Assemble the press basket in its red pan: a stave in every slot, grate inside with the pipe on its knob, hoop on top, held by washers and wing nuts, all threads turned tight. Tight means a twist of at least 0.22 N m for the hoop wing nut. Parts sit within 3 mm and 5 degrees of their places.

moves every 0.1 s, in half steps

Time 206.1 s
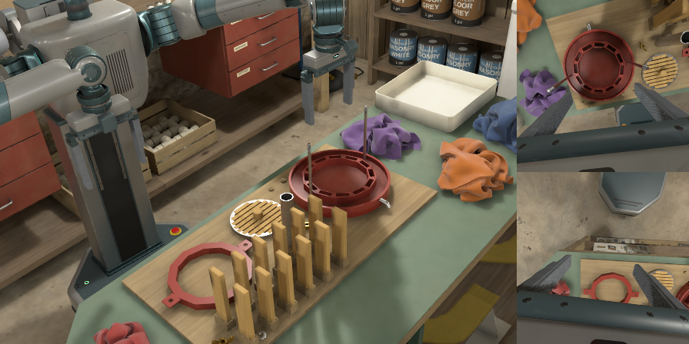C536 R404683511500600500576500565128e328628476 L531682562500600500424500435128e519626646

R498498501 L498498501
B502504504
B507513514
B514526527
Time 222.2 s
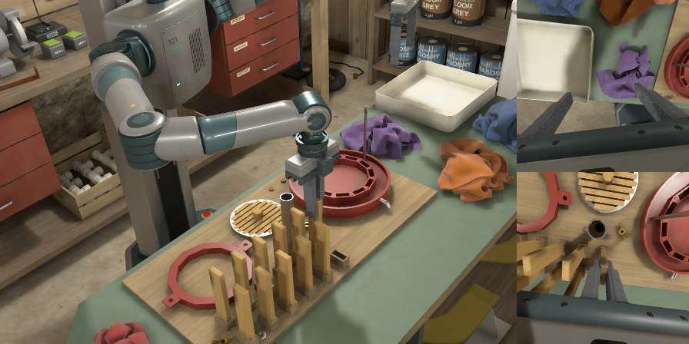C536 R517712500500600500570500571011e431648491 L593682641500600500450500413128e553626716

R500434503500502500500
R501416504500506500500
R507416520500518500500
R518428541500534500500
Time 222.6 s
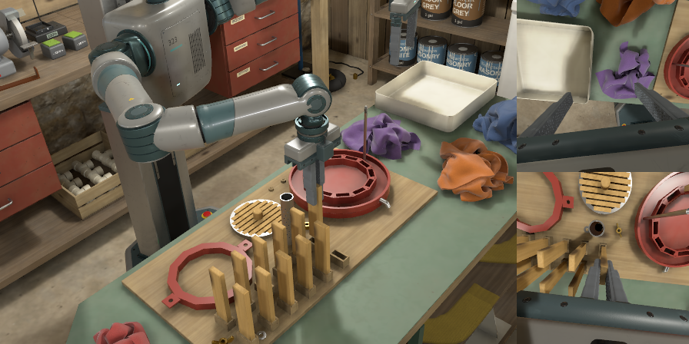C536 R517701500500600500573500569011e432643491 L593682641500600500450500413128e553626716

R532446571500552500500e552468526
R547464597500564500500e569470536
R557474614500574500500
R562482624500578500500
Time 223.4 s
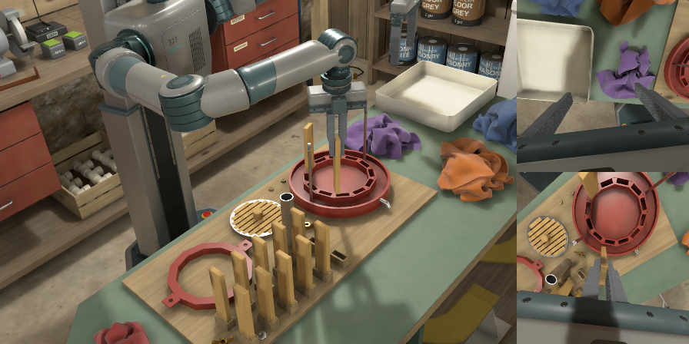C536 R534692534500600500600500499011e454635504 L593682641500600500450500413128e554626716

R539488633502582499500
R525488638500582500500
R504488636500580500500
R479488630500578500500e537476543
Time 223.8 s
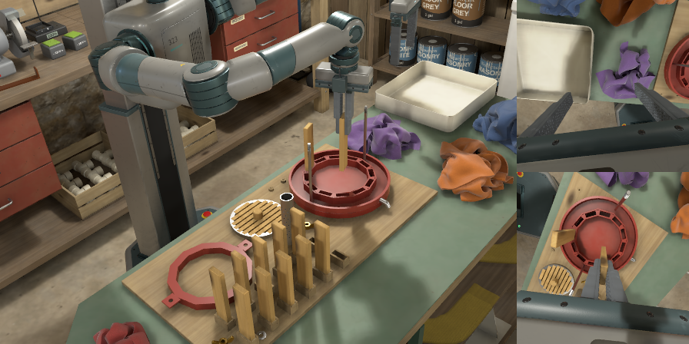C536 R539690555500600500590500456011e465632514 L593682641500600500450500413128e553626716

R452490617502576499500
R431492606502574499500
R427500589502566499500
R437508569503554500500
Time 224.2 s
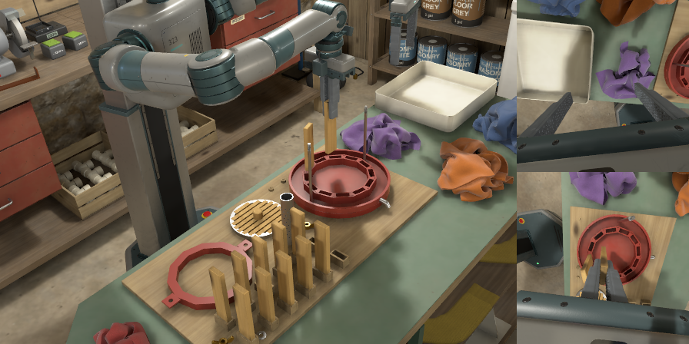C536 R531689573501600499564499424011e467628517 L593682641500600500450500413128e553626716

R456512545501538502500
R474510522501522502500
hold
R494500502
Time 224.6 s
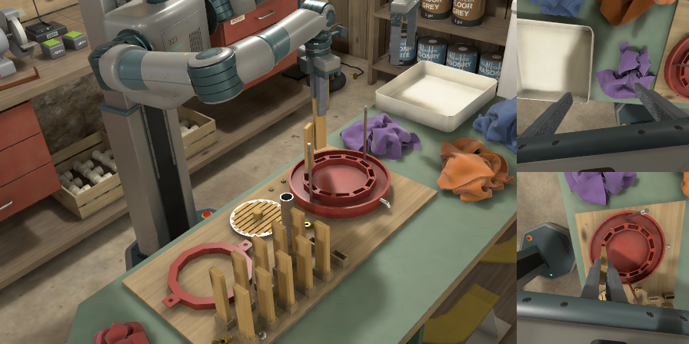C536 R526691579500600500551500414011e467628518 L593682641500600500450500413128e553626716

hold
hold
R497518500
R497538500
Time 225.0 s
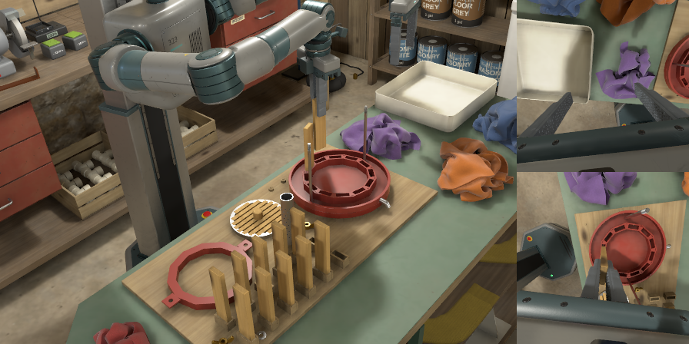C536 R526692579500600500551500414011e467628518 L593682641500600500450500413128e554626716

R496552498
R498550497
R496542498
R497532500
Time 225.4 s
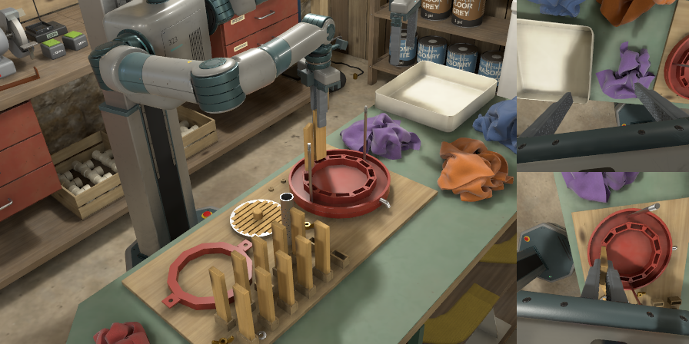C536 R526701579500600500551500414011e468633517 L593682641500600500450500413128e553626716

R497528500
R497530500
R497530500
R497526500
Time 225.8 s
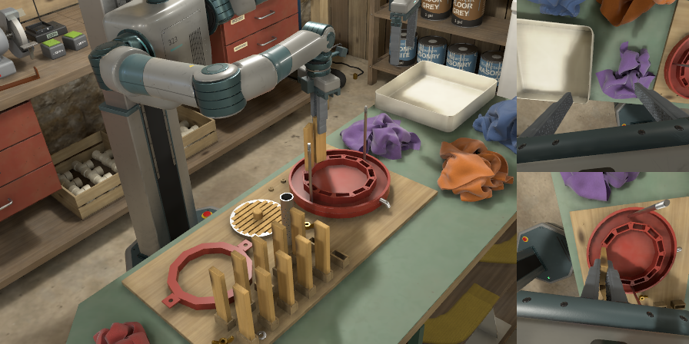C536 R526706579500600500551500414011e468636517 L593682641500600500450500413128e553626716

R497516500
hold
R497502500
hold
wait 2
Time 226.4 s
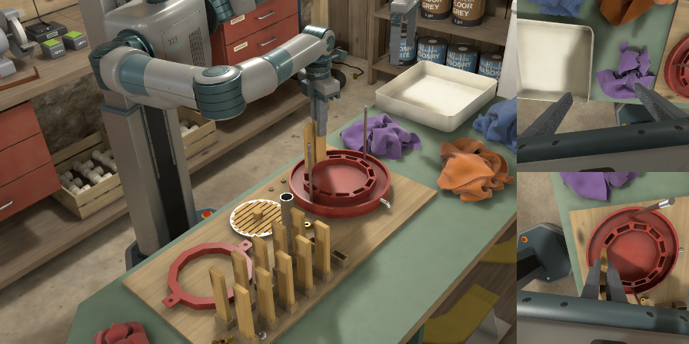C536 R526707579500600500551500414011e468638516 L593682641500600500450500413128e553626716

R497500500500500500523
hold
hold
hold
R497494500
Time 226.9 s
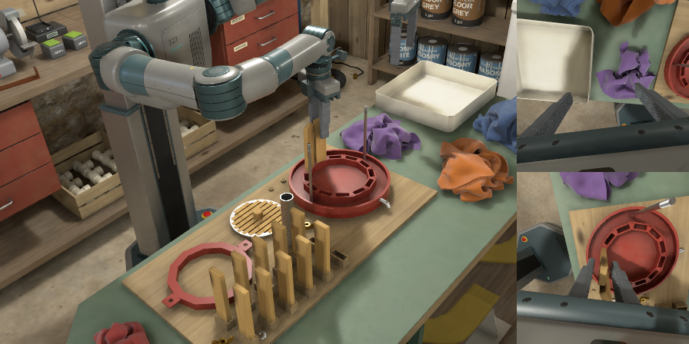C536 R526707579500600500551500414034e468638517 L593682641500600500450500413128e554626716

R497476500
R496452498
R497420492
R496396481500502500500
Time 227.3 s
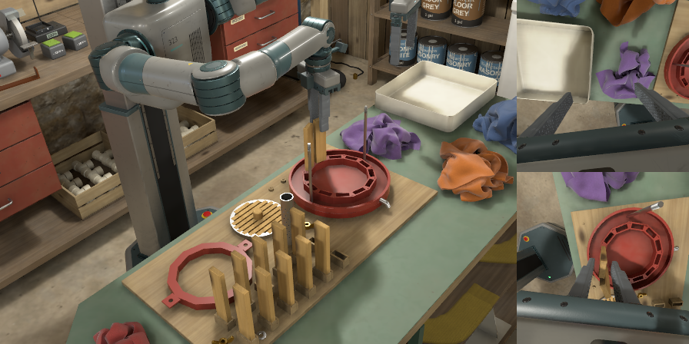C536 R526700579500600500551500414034e468634517 L593682641500600500450500413128e553626716

R494386452500510500500
R491392424500520500500e454444472
R490412393500534500500e440454460
R488432372500546500500
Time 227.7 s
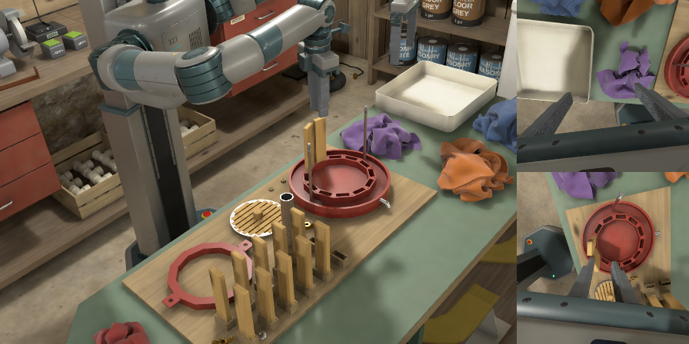C536 R525683567500600500540500408034e461625513 L593682641500600500450500413128e553626716

R488454360500556500500
R487472355500560500500
R488488352500562500500
R485500352500562500500
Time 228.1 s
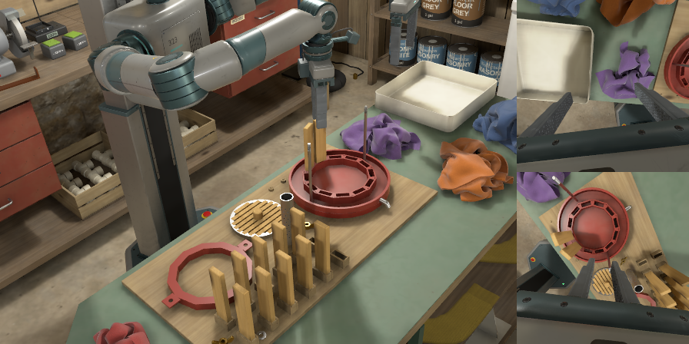C536 R524679544500600501508501400034e450623505 L593682641500600500450500413128e553626716

R485508352498562501500
R485514352498562501500
R488520352497562500500
R488522352499562498500e461514474
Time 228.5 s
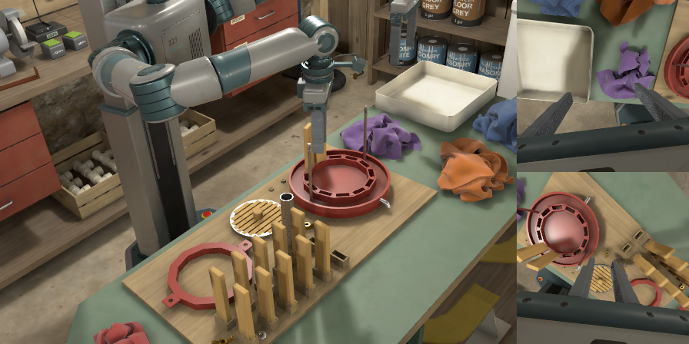C536 R522681520500600501474501404034e441626498 L593682641500600500450500413128e553626716

R488526352499560498500
R486526354499560498500
R487530355497560500500
R488538360497560500500
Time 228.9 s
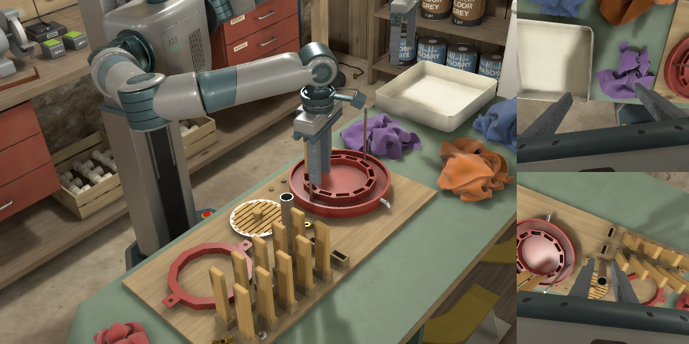C536 R520686496500600501443501418034e435628495 L593682641500600500450500413128e553626716

R489556371498546501500
R489578388497530500500
R492598419
R495610449
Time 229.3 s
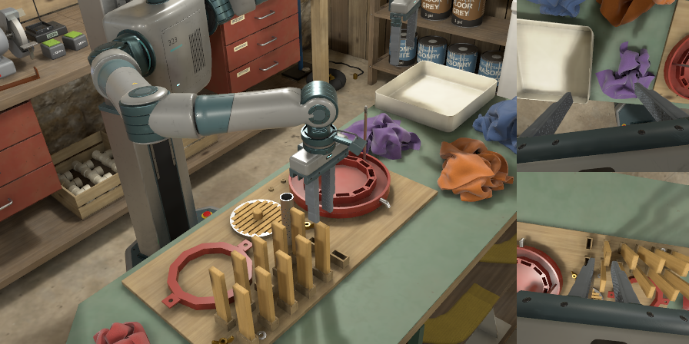C536 R519699479500600501430500429034e434635493 L593682641500600500450500413128e553626716

R497602475
R498582491499500498500
R499550498
R498524501
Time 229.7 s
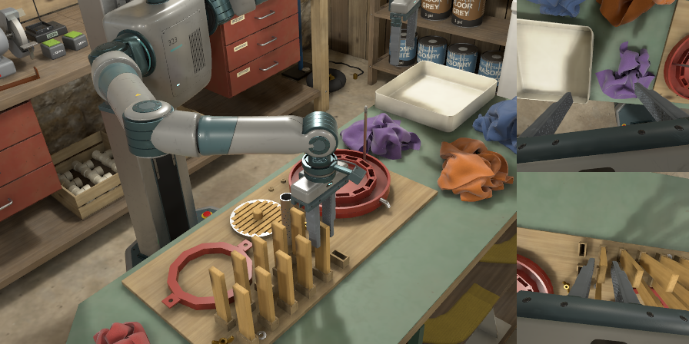C536 R519712477500600500430500429034e434642492 L593682641500600500450500413128e553626716

hold
hold
hold
R498498501500500500466
hold
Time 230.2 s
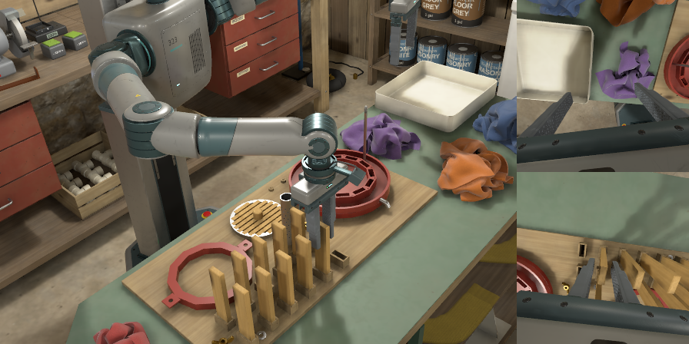C536 R519712477500600500430500429029e434643492 L593682641500600500450500413128e553626716

hold
hold
R497494502
R497474502
R497448502
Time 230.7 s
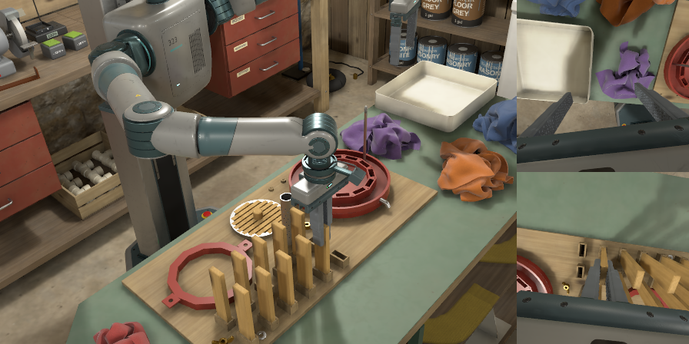C536 R519712477500600500430500429011e434642492 L593682641500600500450500413128e553626716

R498424504500502500500
R500412510500504500500
R504422532500510500500
R510436557500518500500e517462513
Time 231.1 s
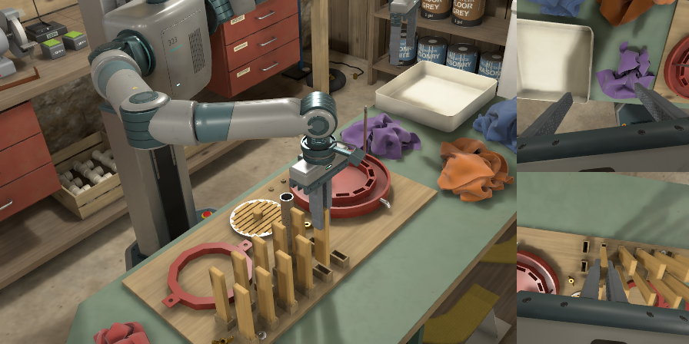C536 R519699478500600500428500430011e434637493 L593682641500600500450500413128e553626716

R515456588500524500500
R519468613501530502500
R521478629501532502500
R523484635501534502500
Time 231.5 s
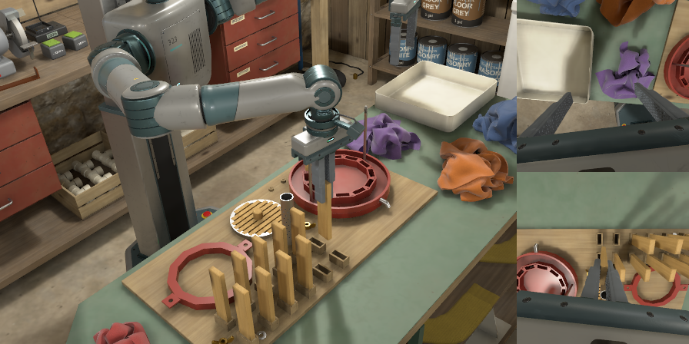C536 R522694494500600500419500442011e436632494 L593682641500600500450500413128e554626716

R522486638500534500500
R522488638502534499500
R518488639502536499500
R514488639503536500500
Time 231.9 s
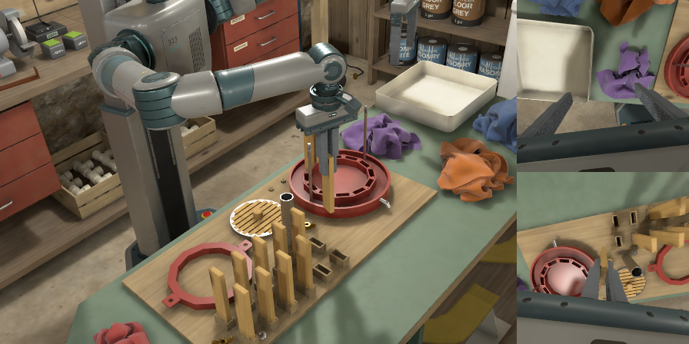C536 R526692515500600500409500458011e442629498 L593682641500600500450500413128e554626716

R506488640501534502500e545478534
R498488638501534502500
R483488635500534500500
R468488631502534499500
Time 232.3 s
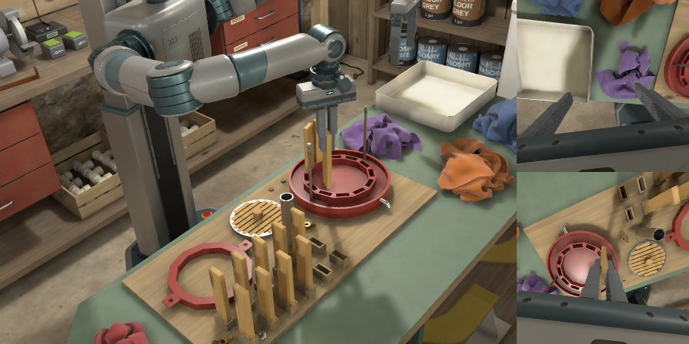C536 R527690538500600499403500477011e449625503 L593682641500600500450500413128e553626716

R449490620502534499500
R437494606503532500500
R439504582501526502500
R450510560501520502500
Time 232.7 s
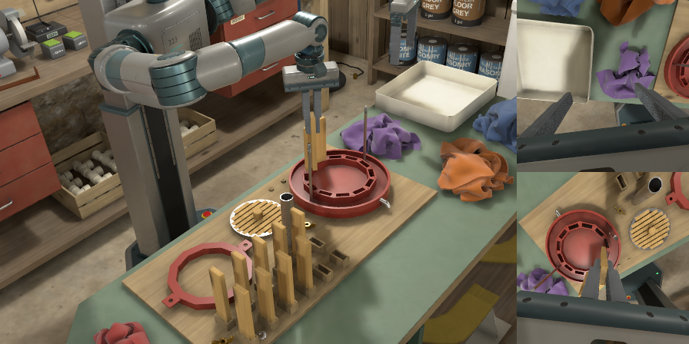C536 R519690556500600499400500494011e450622505 L593682641500600500450500413128e553626716

R471510534
R485506516
hold
R496500501
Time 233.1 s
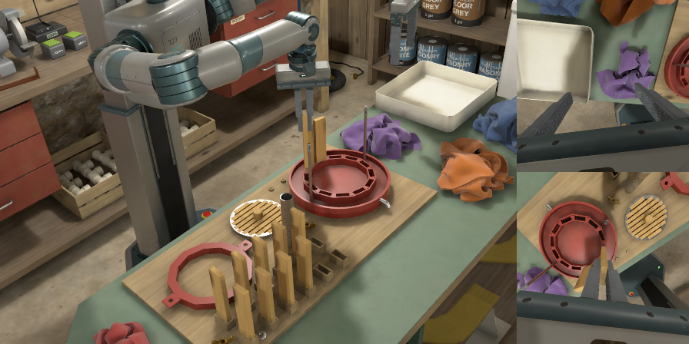C536 R515691560500600500400500499011e450622505 L593682641500600500450500413128e554626716

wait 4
R496498498
hold
hold
hold
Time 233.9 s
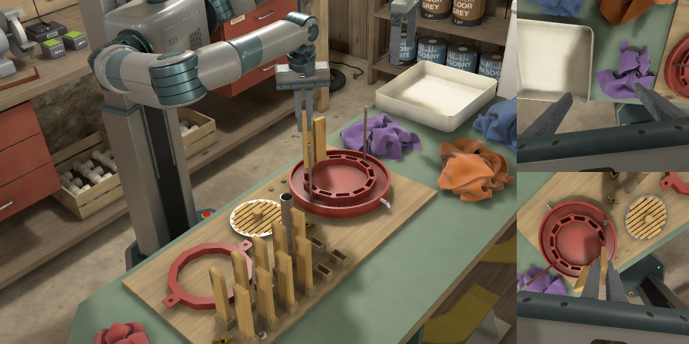C536 R515691560500600500400500499011e450622505 L593682641500600500450500413128e553626716

hold
R497520500
R497540500
R497554500
R498552501
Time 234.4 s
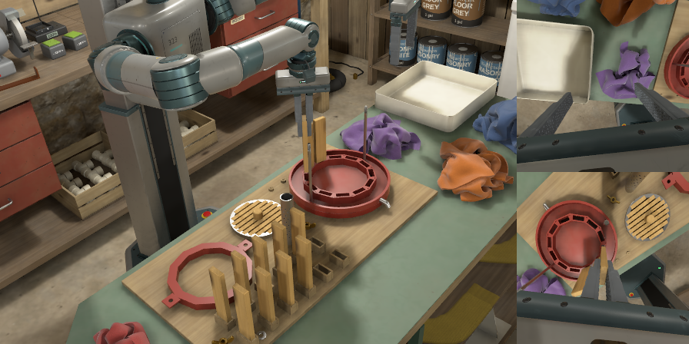C536 R515696560500600500400500499011e450625504 L593682641500600500450500413128e553626716

R497542500
R497532500
R497528500
R498530501
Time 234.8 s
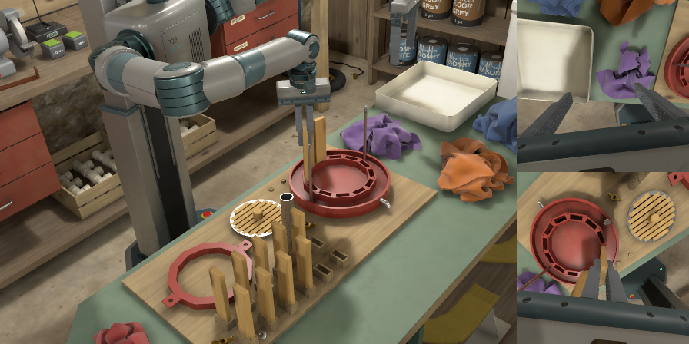C536 R515702560500600500400500499011e451628504 L593682641500600500450500413128e553626716

R497530500e506514501
R497526500
R497516500
hold
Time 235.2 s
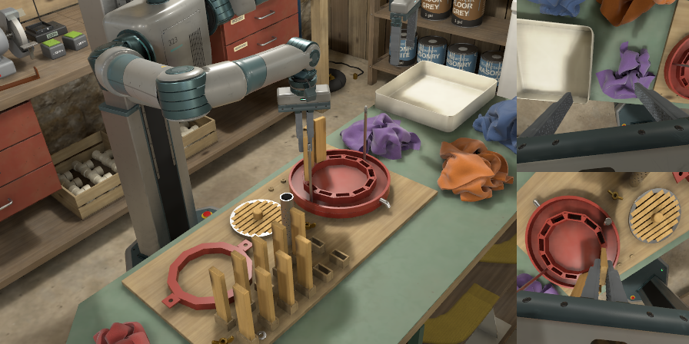C536 R515707560500600500400500499011e452630504 L593682641500600500450500413128e553626716

hold
hold
R497500500500500500523
hold
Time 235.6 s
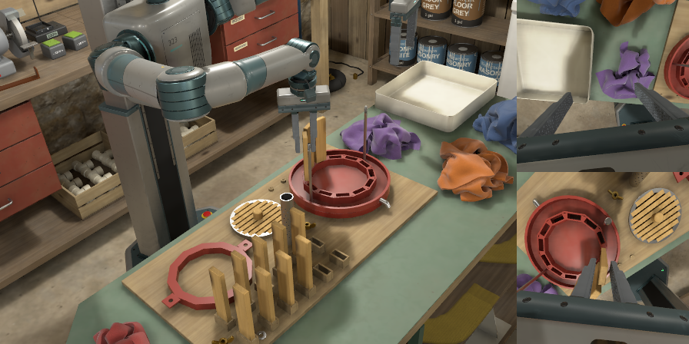C536 R515707560500600500400500499034e452630504 L593682641500600500450500413128e553626716

hold
hold
R498488501
R498470501
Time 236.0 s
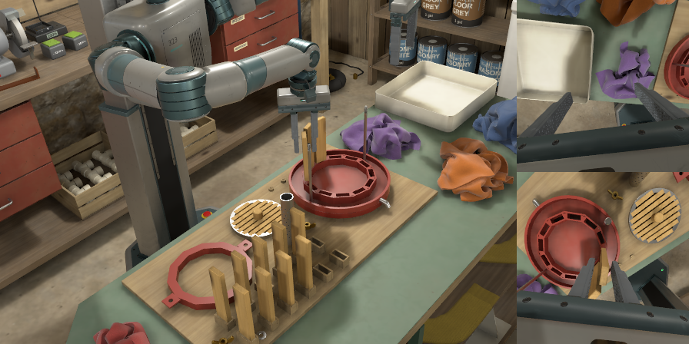C536 R515707560500600500400500499034e452630504 L593682641500600500450500413128e553626716

R498446497502498499500
R496426488502492499500
R492414469500484500500
R489410441500476500500
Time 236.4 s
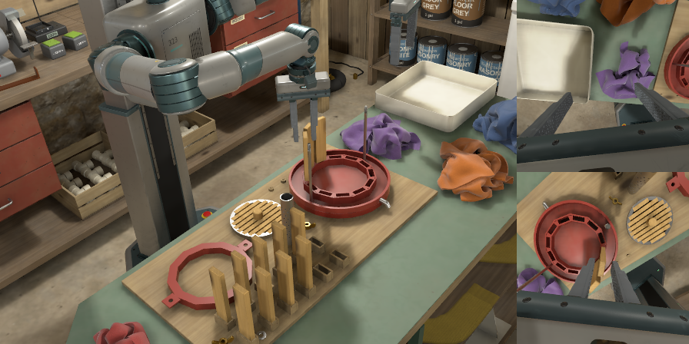C536 R515696557500600500400500494034e449626503 L593682641500600500450500413128e553626716

R486416414500472500500
R485428392500468500500
R482446379500466500500
R481466370500466500500
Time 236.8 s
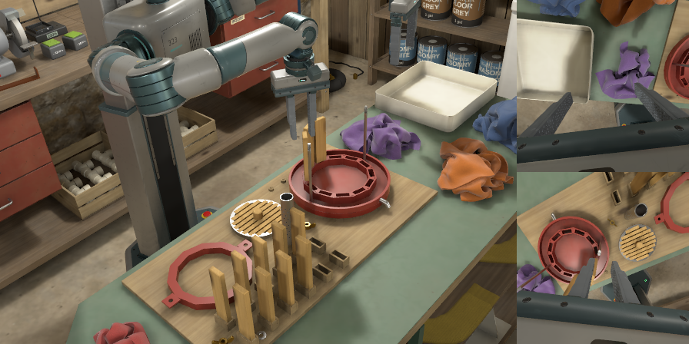C536 R513685540500600501403500477034e440623499 L593682641500600500450500413128e553626716

R480486365500466500500e441514467
R480500363498466501500
R480510363497464500500
R482516364497464500500
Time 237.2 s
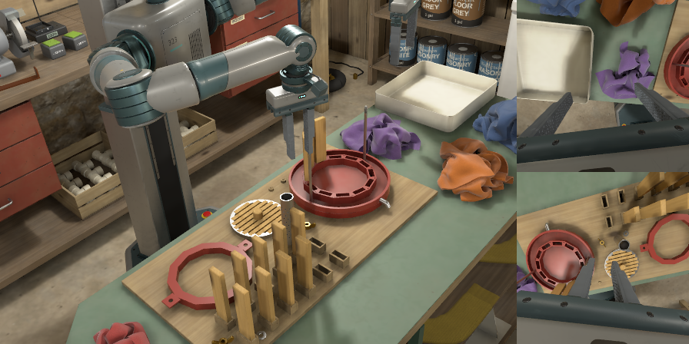C536 R510685519500600501409500458034e430625493 L593682641500600500450500413128e553626716

R480524365499466498500
R481532367499466498500
R482550379499466498500
R484570395497466500500
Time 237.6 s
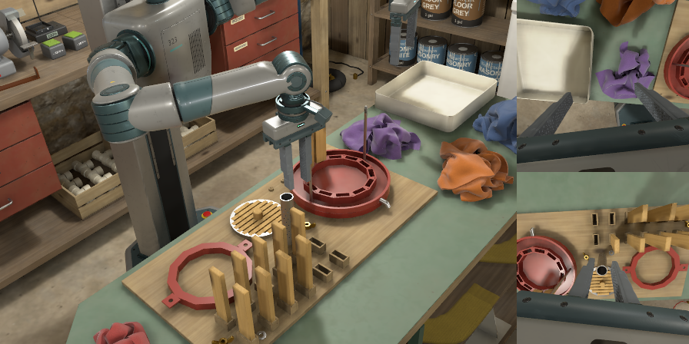C536 R507691498500600501419501442034e423631490 L593682641500600500450500413128e553626716

R489588421497468500500
R492602449497470500500e496550491
R495600474499478498500e501542494
R496584488e502536496
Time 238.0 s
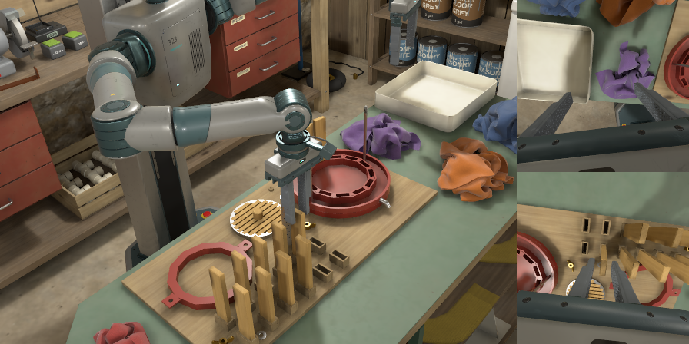C536 R506706489500600501429500430034e421638488 L593682641500600500450500413128e554626716

R498558497
R497532500500498500500
hold
hold
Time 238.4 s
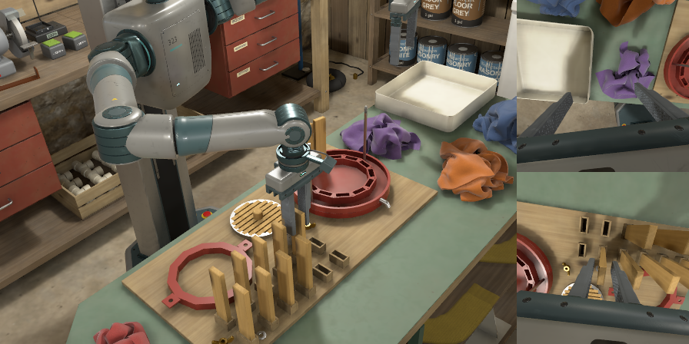C536 R506712489500600501430500429034e420642487 L593682641500600500450500413128e554626716

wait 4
R498496504
R499496506
hold
hold
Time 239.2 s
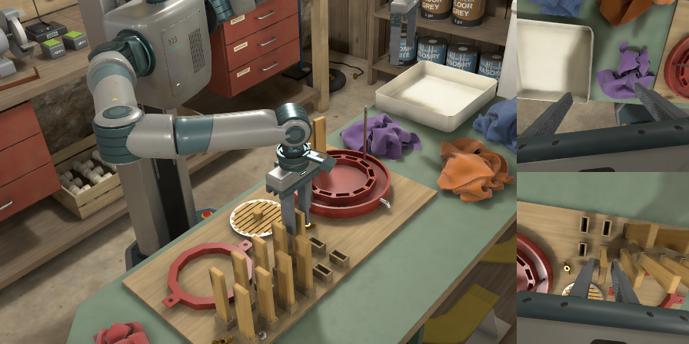C536 R506712489500600501430500429034e421642487 L593682641500600500450500413128e554626716

R498498501
hold
hold
R498498501500500500466
hold
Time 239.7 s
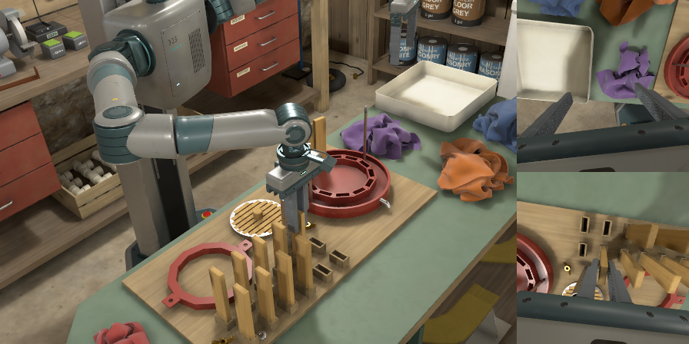C536 R506712489500600501430500429011e421642487 L593682641500600500450500413128e554626716

hold
hold
R498486501
R498462501
R500432503
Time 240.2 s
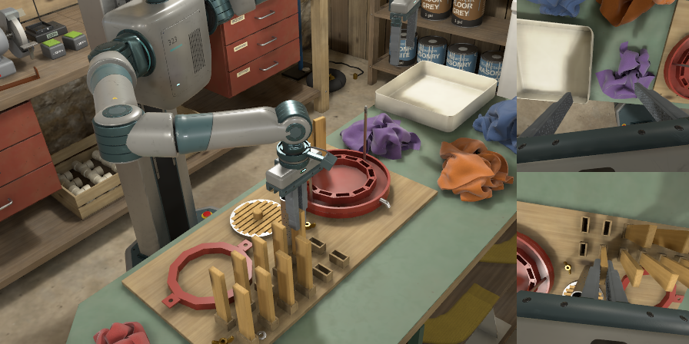C536 R506709489500600501430500429011e421641487 L593682641500600500450500413128e554626716

R499408506
R506400518
R517408537500502500500
R532424563500506500500
